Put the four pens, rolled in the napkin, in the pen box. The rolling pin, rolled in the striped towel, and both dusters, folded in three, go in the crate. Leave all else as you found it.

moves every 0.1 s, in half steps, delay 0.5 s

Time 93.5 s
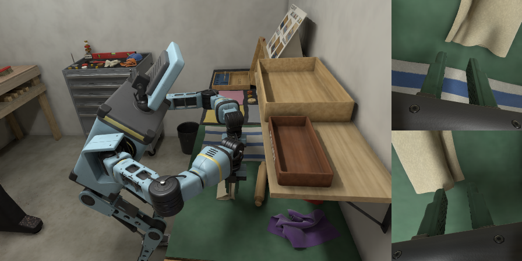C530 R519689450500600500599500484026e462637397 L529691505500600500401500516026e506642578

R512520508502500512500 L502522475501500507497
R511518507502500509500 L500520479501500507500
R507514505501500507500 L501516483
R504508502 L501508492
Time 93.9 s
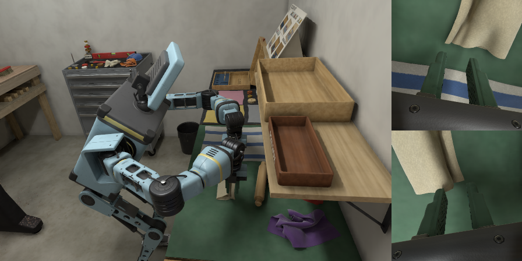C530 R519691450498600500599502484023e463638398 L529692504498600500401498516026e505643576

L500502497500500500500
hold
hold
hold
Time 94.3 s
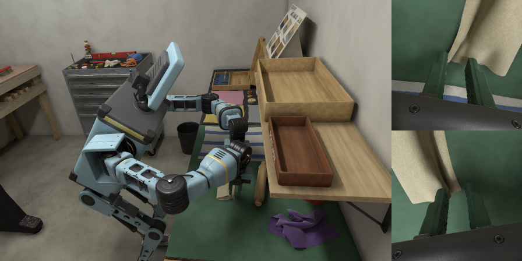C530 R521694452490600502598510484023e467640402 L529696499493600501401493515023e505646570

L500500500
hold
hold
R500510500 L500510500
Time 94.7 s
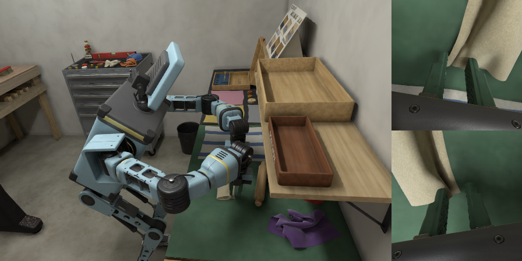C530 R522695452490599501598510484023e467640402 L529697499493600501401493515023e505646569

R500520500 L500518500
R498524501 L500522500
R498520501500500500495 L500518500500500500496
R497512500 L498510501
R497504500500500500491 L496504501500500500495
R494504500 L494504500
R493504501501500502477 L493504501501500502493
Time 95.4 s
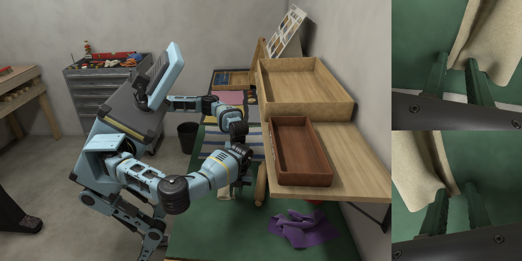C530 R522698452490599501598510484023e467642402 L529700499493600501401493515023e505648569

R488504502 L488504502501500502493
R490502501 L488504502
hold
R497504500
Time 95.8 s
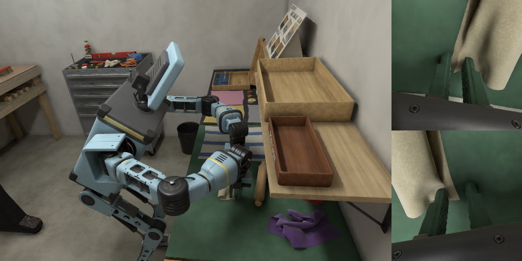C530 R521699452490600501598510484016e467643402 L529700499494600501401494515015e505648570

hold
hold
hold
R504490499499508498514
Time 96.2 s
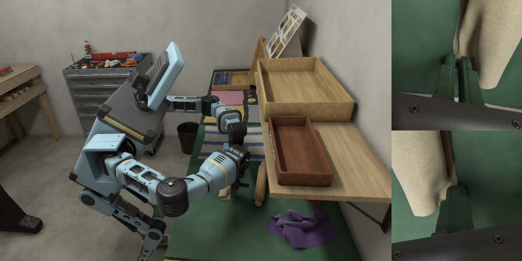C530 R519699452490599502598510484000e466643401 L527700499494600501401493515006e505648570

R510476497497518497515e503480503
R513468497496524495500
R512472498496526495500
R507482499497528497500
R503492500499532498503
R501496502499536498500
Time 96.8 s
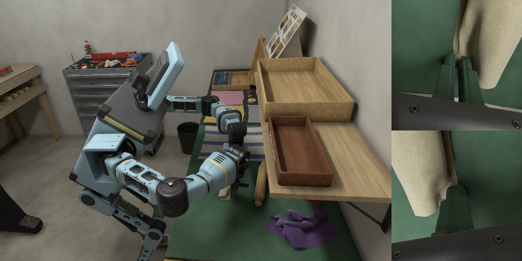C530 R520698452491600502598509480009e466641401 L527700499493600501401493515006e505648570

R501498504499538498500
R501498504499538498500
R501498504499538498504
R501498504499538498500e501494502
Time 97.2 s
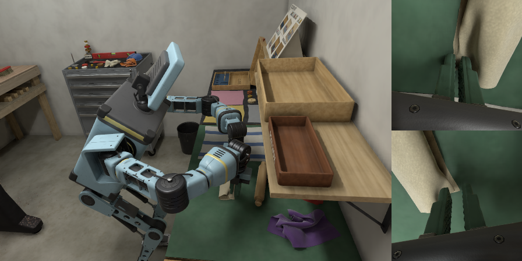C530 R522693452494600501592506461018e466639401 L527700499493600501401493515006e505648570

R501500504499538498500
R500500506499540498500
R501498507499540498503
R501498507497538500500
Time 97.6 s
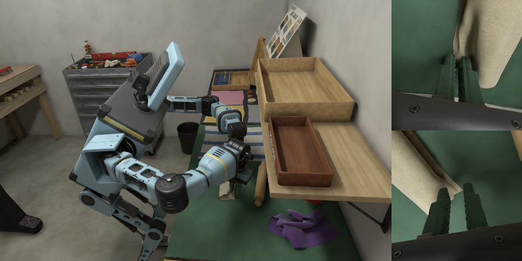C530 R522692453495600502578505437022e466639401 L527700499493600501401493515006e505648570

R502498506497538500500e505492506
R502500506497538497500 Le500496500
R501500507497538497503
R501500507499538498500 L498504501500502500495
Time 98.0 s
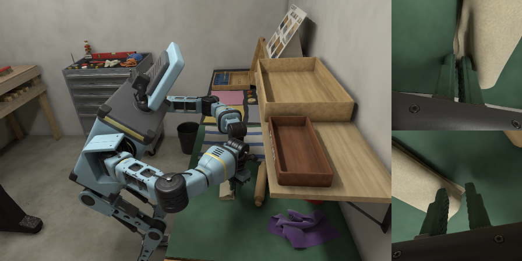C530 R522692454497600502556503417025e466638401 L527700499493600501401493515006e505648570

R501502507500536500500
R502500506499534498500
R502502506499532498500
R500510506499528498500
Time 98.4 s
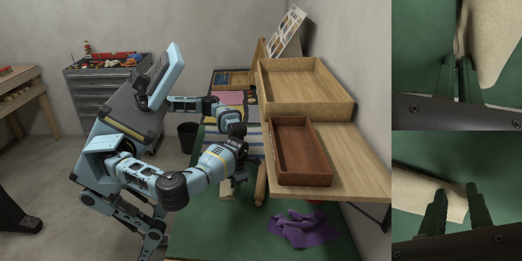C530 R522692455499600501530501405028e466637402 L527700499493600501401493515006e505648570

R497520505500522500503
R498526504500518500500
R498526504500516500500
R500516503500510500497
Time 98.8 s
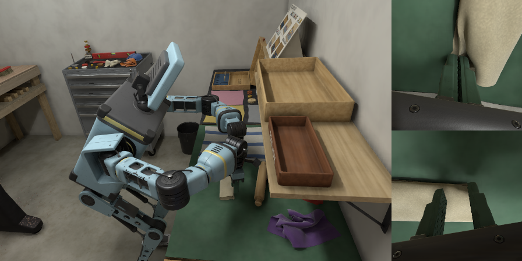C530 R522692457500600500503500400028e467637403 L527700499493600501402493516002e505648571

R498512501500504503490
hold
R499510496498498501509
hold
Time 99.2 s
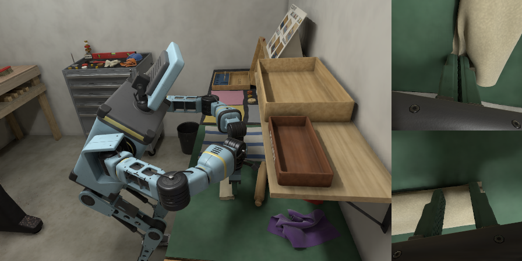C530 R522696458500600500487500401031e467639403 L527700499493600501402493516002e505648571

hold
hold
hold
hold
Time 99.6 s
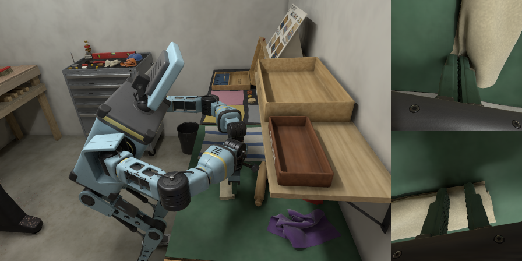C530 R522696458500600501484501401021e468639403 L527700499493600501402493516002e505648571

hold
R502502499e503494503
R502496496e497488500
R508498494
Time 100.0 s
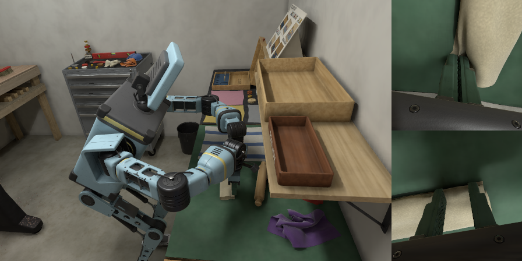C530 R522696458500600500484500401029e467639403 L527700499493600501402493516002e505648571

R512504492
R507516496
R503516497
R500518500
R500516500
hold
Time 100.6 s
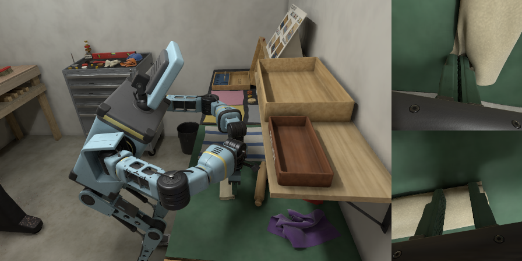C530 R523695457500600500484500401030e468638403 L527700499493600501402493516002e505647571

hold
hold
hold
R502506499500500500495
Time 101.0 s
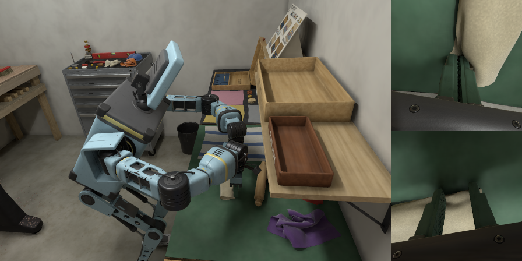C530 R524698457500600500485500401029e468639403 L527700499493600501402493516002e505647571

R501506502500500500490
hold
R501504504500500500494
R502504506
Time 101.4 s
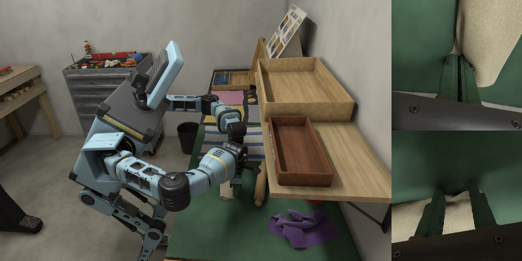C530 R523699457500600500485500401030e468639403 L527700499493600501402493516002e505647571

R502504506498500501493
R501504507498500501493
R501504507
R501504504500500500495
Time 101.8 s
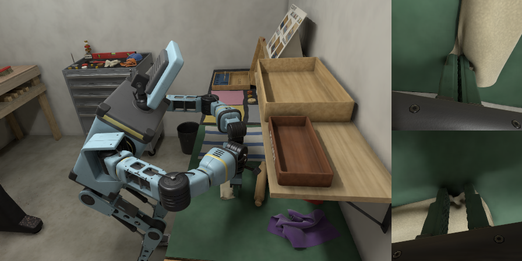C530 R524699457500600500485500401015e468640404 L527700499493600501402493516002e505647571

hold
hold
R498496501e500506497 L499498498499500498500e504506505
R498488501 L499488498499500496500
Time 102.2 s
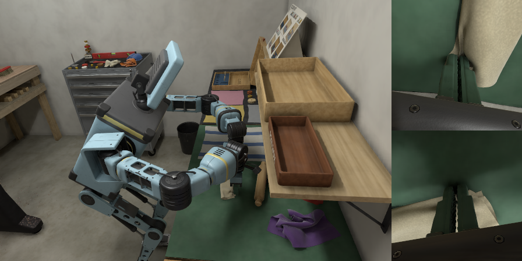C530 R524699459500600500484500401005e469640405 L527700499493600501402493516002e505647571

R496476501 L498478501499500493500
R493466501 L498468501499500493500
R490468501 L495468504498500494500
R490468501 L495468504499500496500
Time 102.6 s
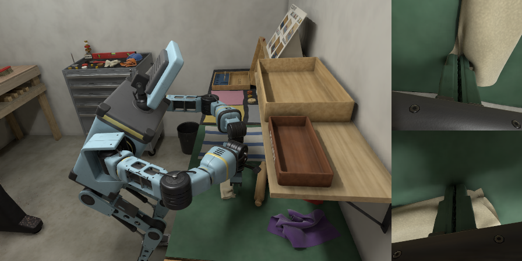C530 R524699459500600500484500401002e469640405 L527700499494600501401493516002e505647571

R487468500 L494468502
R486466502 L491468502
R484466500 L485468505
R482466500 L482470507
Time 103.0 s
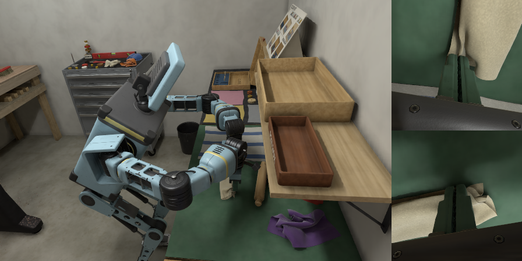C530 R523694460500600500484500401002e468638404 L526695499498600500401498516002e505645573

R479468503 L480472507
R476472502 L478476508
R469478503e487482488 L471478509
R463482503 L465482509
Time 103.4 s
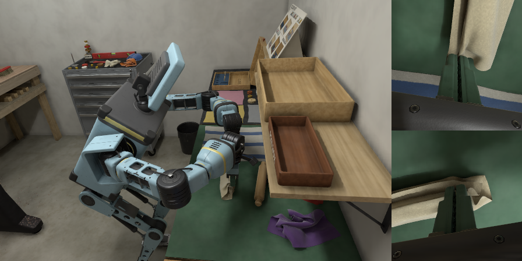C530 R520686460500600500484500401002e467635403 L525688500500600500401500516002e505641574

R463484503 L465486509e499484511
R467490502 L472490508e499486508
R480494501 L484494506e500496506
hold
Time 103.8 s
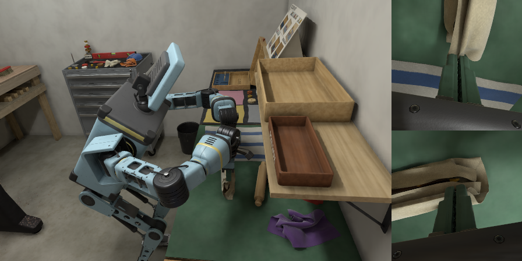C530 R515680460500600500484500401002e465632401 L520682502500600500401500516002e505639576

hold
hold
L500502500502500499500
hold
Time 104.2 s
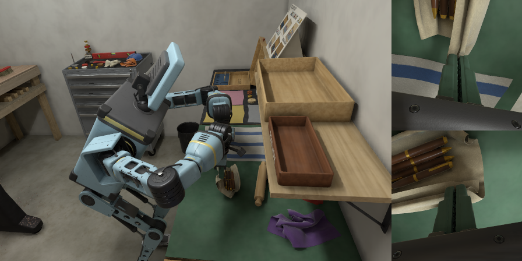C530 R507677461500600500484500401002e462630398 L513679503500600500401500516002e505637578

hold
hold
R487504500 L488504505
R474508504 L474506506
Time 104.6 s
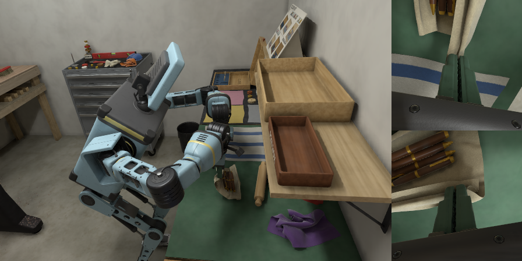C530 R507677461500600500484500401002e462630398 L513679503500600500401500516002e505637578

R465512506 L464510507
R461514507 L460514508
R458518507 L460518508
R457520508 L460520508
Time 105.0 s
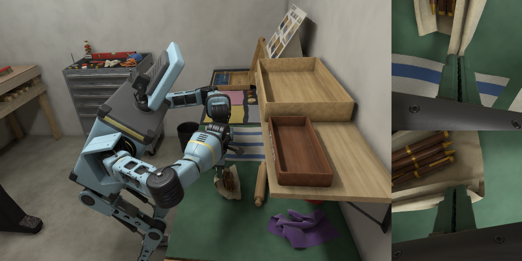C530 R507677461500600500484500401002e462630398 L513679503500600500401500516002e505637578

R460524508 L462524508
R464530507 L467528507
R467536507 L470532508
R467538507 L470536508e501514504
